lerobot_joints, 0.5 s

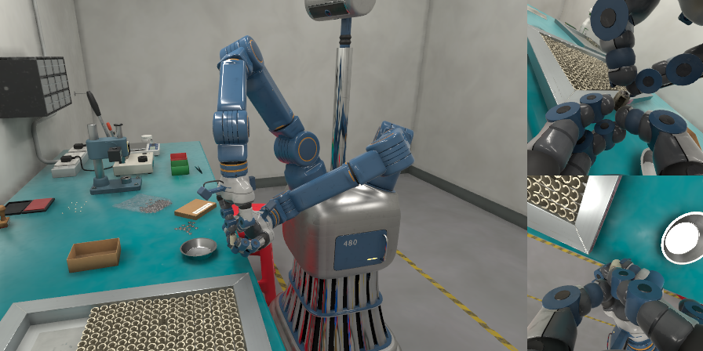R joints 70 11 43 107 -28 56 146, 362 -434 126, 5 2 -100, -94 -34 -5, 34, tips 0 -15 112, 15 1 116, -15 83 108. L joints -31 91 42 91 0 -67 68, 358 -441 78, 64 -77 -5, -61 -54 58, 0, tips 0 12 109, 15 -10 112, -16 1 106. Torso joints 19. Camera 1087 -560 486, -92 24 -32, 25 97 -1
{"right_j1.pos": 69.6, "right_j2.pos": 11.2, "right_j3.pos": 42.9, "right_j4.pos": 107.2, "right_j5.pos": -28.2, "right_j6.pos": 56.1, "right_j7.pos": 145.7, "right_grip.pos": 30, "right_thumb_x.pos": 0.0, "right_thumb_y.pos": -15.0, "right_thumb_z.pos": 112.2, "right_index_x.pos": 14.8, "right_index_y.pos": 0.8, "right_index_z.pos": 116.0, "right_middle_x.pos": -15.4, "right_middle_y.pos": 83.4, "right_middle_z.pos": 108.2, "left_j1.pos": -31.2, "left_j2.pos": 90.7, "left_j3.pos": 41.9, "left_j4.pos": 91.1, "left_j5.pos": -0.2, "left_j6.pos": -67.4, "left_j7.pos": 67.6, "left_grip.pos": 0, "left_thumb_x.pos": 0.0, "left_thumb_y.pos": 11.6, "left_thumb_z.pos": 109.0, "left_index_x.pos": 14.8, "left_index_y.pos": -9.8, "left_index_z.pos": 112.4, "left_middle_x.pos": -16.1, "left_middle_y.pos": 0.5, "left_middle_z.pos": 106.1, "t1.pos": 18.5}

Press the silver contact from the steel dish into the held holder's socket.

{"right_j1.pos": 68.6, "right_j2.pos": 12.2, "right_j3.pos": 42.8, "right_j4.pos": 106.6, "right_j5.pos": -29.0, "right_j6.pos": 56.3, "right_j7.pos": 146.7, "right_grip.pos": 30, "right_thumb_x.pos": 0.0, "right_thumb_y.pos": -14.3, "right_thumb_z.pos": 111.2, "right_index_x.pos": 15.8, "right_index_y.pos": 3.8, "right_index_z.pos": 117.0, "right_middle_x.pos": -15.4, "right_middle_y.pos": 83.3, "right_middle_z.pos": 108.3, "left_j1.pos": -31.2, "left_j2.pos": 90.7, "left_j3.pos": 41.9, "left_j4.pos": 91.1, "left_j5.pos": -0.2, "left_j6.pos": -67.4, "left_j7.pos": 67.6, "left_grip.pos": 0, "left_thumb_x.pos": 2.0, "left_thumb_y.pos": 1.6, "left_thumb_z.pos": 101.0, "left_index_x.pos": 7.7, "left_index_y.pos": 8.1, "left_index_z.pos": 94.5, "left_middle_x.pos": -15.6, "left_middle_y.pos": 3.3, "left_middle_z.pos": 103.7, "t1.pos": 18.5}
